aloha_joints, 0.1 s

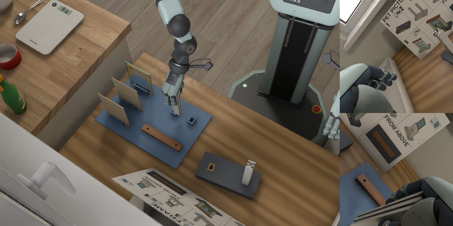R joints 111 63 48 122 46 36 -35, 462 -295 148, -1 0 -100, 99 -14 -1, 19, tips 12 22 104, 21 53 105, 5 54 105, -8 34 51. L joints 153 28 35 137 44 11 3, 434 170 303, 0 0 -100, -100 0 0, 81, tips 13 10 103, 18 -89 104, 3 -89 105, -11 -90 102. Torso joints 779. Base. Camera 1041 47 1311, -40 -26 -88, -42 91 -8
[2.665, 0.493, 0.612, 2.386, 0.774, 0.191, 0.045, 1.00, 0.013, 0.010, 0.103, 0.018, -0.089, 0.104, 0.003, -0.089, 0.105, -0.011, -0.090, 0.102, 1.936, 1.103, 0.837, 2.132, 0.796, 0.623, -0.606, 0.23, 0.012, 0.022, 0.104, 0.021, 0.053, 0.105, 0.005, 0.054, 0.105, -0.008, 0.034, 0.051, 0.779, 0.000, 0.000, 0.000]

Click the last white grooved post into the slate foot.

[2.664, 0.493, 0.612, 2.385, 0.773, 0.191, 0.044, 1.00, 0.013, 0.010, 0.103, 0.018, -0.089, 0.104, 0.003, -0.089, 0.105, -0.011, -0.090, 0.102, 1.928, 0.922, 0.880, 2.066, 0.849, 0.587, -0.475, 0.06, 0.014, 0.040, 0.099, 0.019, 0.044, 0.103, 0.005, 0.046, 0.102, -0.008, 0.034, 0.050, 0.779, 0.000, 0.000, 0.000]
